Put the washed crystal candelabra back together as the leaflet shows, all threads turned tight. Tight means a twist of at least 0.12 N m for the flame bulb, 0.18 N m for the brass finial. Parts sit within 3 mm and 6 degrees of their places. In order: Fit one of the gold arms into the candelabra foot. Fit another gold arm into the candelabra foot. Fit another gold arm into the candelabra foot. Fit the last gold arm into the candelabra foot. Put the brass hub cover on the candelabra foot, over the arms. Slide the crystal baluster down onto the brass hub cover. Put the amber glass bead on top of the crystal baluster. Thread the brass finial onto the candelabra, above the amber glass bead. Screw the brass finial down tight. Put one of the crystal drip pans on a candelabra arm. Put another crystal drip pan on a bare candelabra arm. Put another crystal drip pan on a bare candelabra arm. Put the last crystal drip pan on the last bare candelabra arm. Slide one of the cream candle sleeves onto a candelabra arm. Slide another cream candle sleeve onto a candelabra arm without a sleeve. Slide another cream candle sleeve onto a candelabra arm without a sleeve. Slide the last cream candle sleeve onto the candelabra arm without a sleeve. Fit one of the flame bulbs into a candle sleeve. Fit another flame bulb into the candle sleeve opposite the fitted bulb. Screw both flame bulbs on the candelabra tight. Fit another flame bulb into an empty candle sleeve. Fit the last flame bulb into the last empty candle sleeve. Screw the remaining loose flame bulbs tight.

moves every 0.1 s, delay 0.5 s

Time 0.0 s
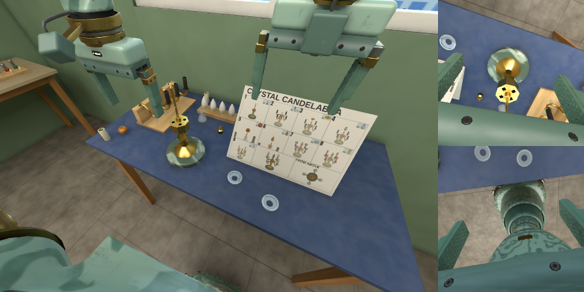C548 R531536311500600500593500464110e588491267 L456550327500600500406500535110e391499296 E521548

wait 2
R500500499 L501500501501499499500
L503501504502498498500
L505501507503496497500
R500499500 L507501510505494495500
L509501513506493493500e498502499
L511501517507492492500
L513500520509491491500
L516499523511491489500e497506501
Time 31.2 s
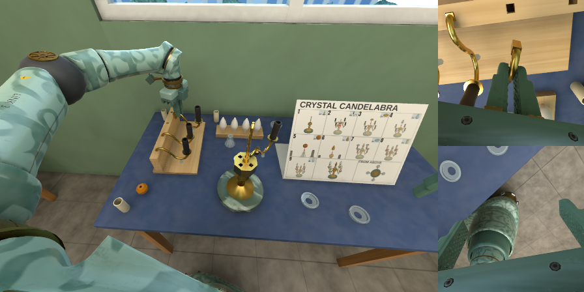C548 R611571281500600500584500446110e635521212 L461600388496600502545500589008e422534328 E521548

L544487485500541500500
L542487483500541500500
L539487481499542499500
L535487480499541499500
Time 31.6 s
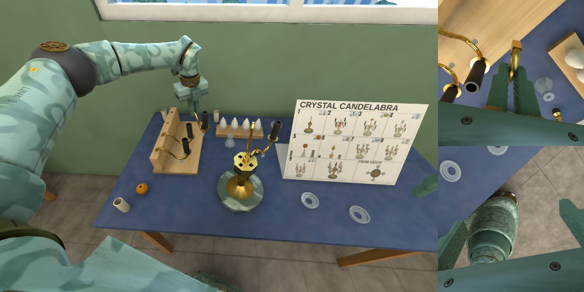C548 R611571281500600500584500446110e635521212 L478596384498600503588500547008e429530330 E521548

L530488479499541500500
L527489477500542500500
L522490476500542500500
L518490475500541500500
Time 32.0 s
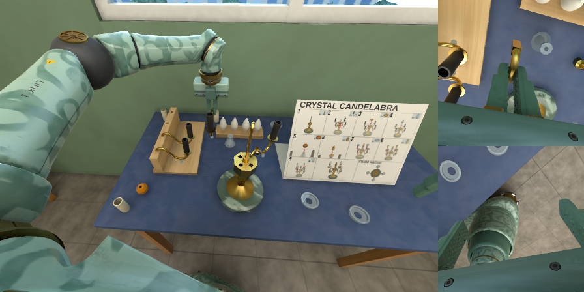C548 R611571281500600500584500446110e635521212 L496590378500600503599501488008e440527331 E521548

L514491473499542500500
L510491472499542500500
L505492469500542500500
L501492466500541501500
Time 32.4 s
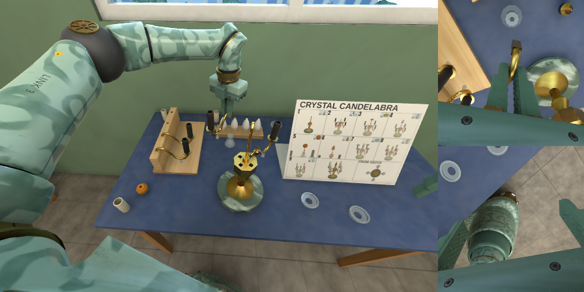C548 R611571281500600500584500446110e635521212 L508586369501600502575500434008e447523330 E521548

L499492462500541501500
L499492459500541501500
L499495461499541501500
L499499466499539501500
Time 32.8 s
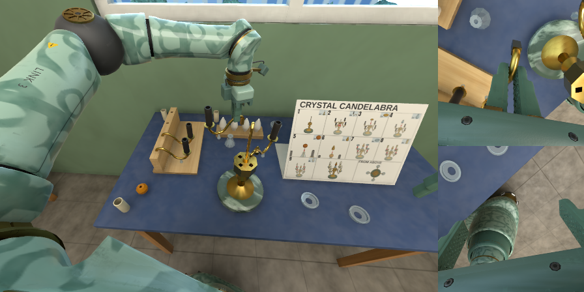C548 R611571281500600500584500446110e635521212 L514582358501600501523500403008e448519330 E521548

L499506479499530501500
L499509490500521500500
L500508497500512500500
L500504499500505500500
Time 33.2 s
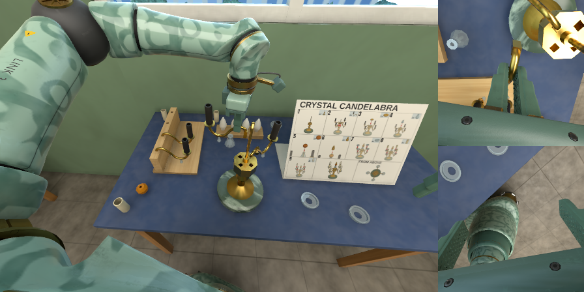C548 R611571281500600500584500446110e635521212 L514579342501600501463501407008e444514329 E521548

hold
hold
hold
hold
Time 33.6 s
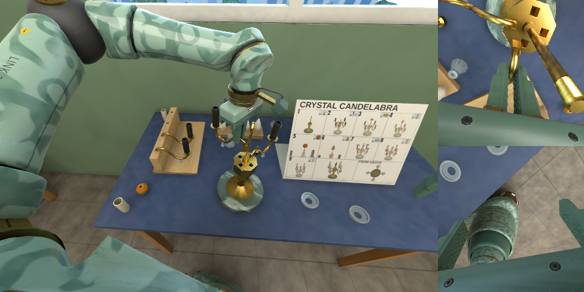C548 R611571281500600500584500446110e635521212 L514582335500600500429500429008e444514328 E521548

hold
L496501497
L492503494e494496498
L493504494e495499500
L496503497e497501500
L498502499
hold
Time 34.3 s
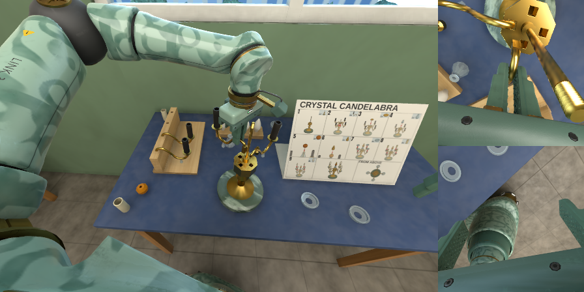C548 R611571281500600500584500446110e635521212 L514583335500600500428500431008e444514329 E521548

hold
hold
L500500499
L501501499
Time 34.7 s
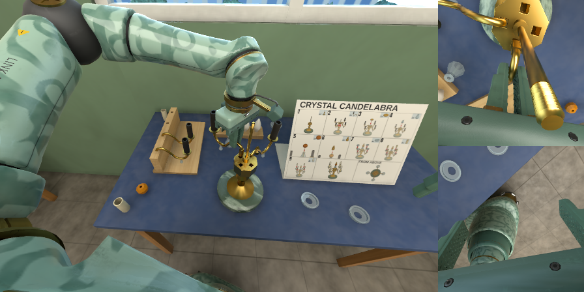C548 R611571281500600500584500446110e635521213 L512584333500600500428500431008e442514329 E521548

L501502500
L500503500
L499504500
L499504499
L500503499
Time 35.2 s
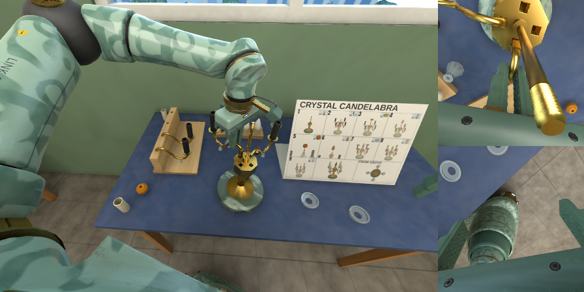C548 R611571281500600500584500446110e635521212 L512585333500600500428500431008e442514328 E521548

hold
hold
hold
L500506499
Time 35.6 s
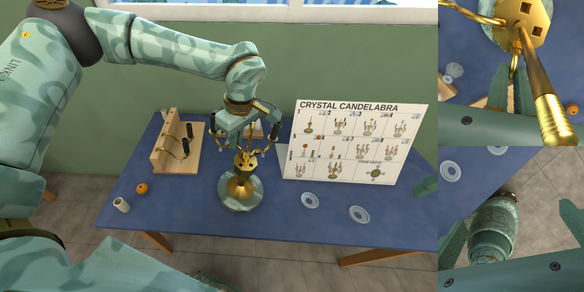C548 R611571281500600500584500446110e635521213 L512586333500600500428500431008e442515329 E521548

L500512499
L500514499
L500511499
L500506499
L500502499500500500514
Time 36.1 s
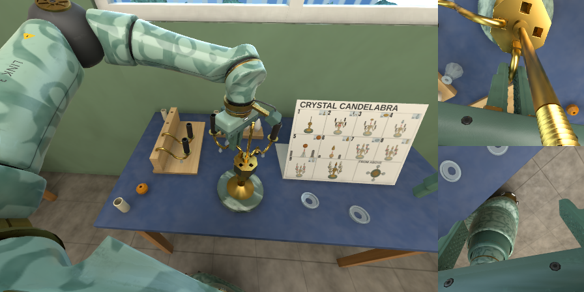C548 R611571281500600500584500446110e635521212 L512587333500600500428500431008e442515329 E521548

hold
hold
hold
hold
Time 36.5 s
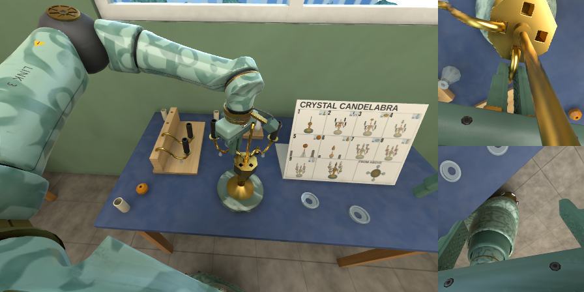C548 R611571281500600500584500446110e635521212 L512592333500600500428500431008e443518330 E521548

hold
L500497500
L500488500
L499478500500498500513
L498473499500489500500
L496473499500479500500
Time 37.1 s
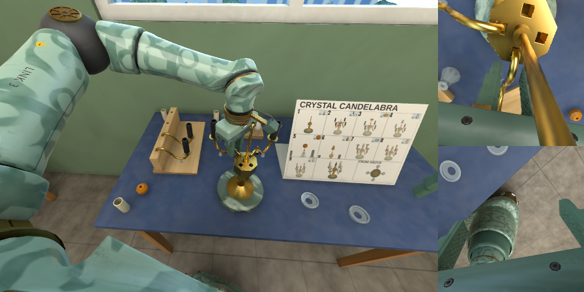C548 R611571281500600500584500446110e635521213 L512593333500600500428500431022e443519330 E521548

L489482499500468500500
L480494500500460500500
L473503500500456500500
L470508500500456500500
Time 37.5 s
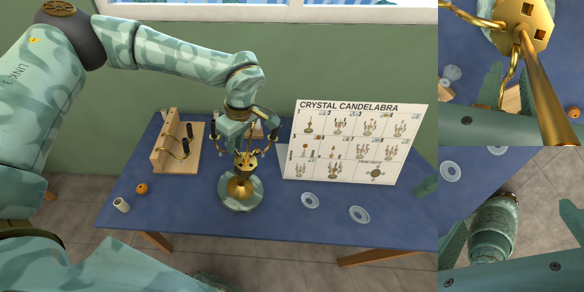C548 R611571281500600500584500446110e635521212 L512588333500600500429500430024e442516329 E521548

L469510499500455500500
L469511499500455500500
L469511499500456500500
L468511499500455500500
